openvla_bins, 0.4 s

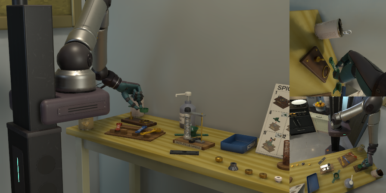R -27 46 1982, 51 82 -24, 67 -21 71, 3, tips 15 32 124, 16 57 126, 6 44 65, -10 43 57, -22 41 52. Base. Camera 1281, 0 -98 -19

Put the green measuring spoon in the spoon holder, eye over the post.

128 133 129 128 128 128 0 128 128 128 128 128 128 128 128 128 128 128 128 128 128 128 128 128 128
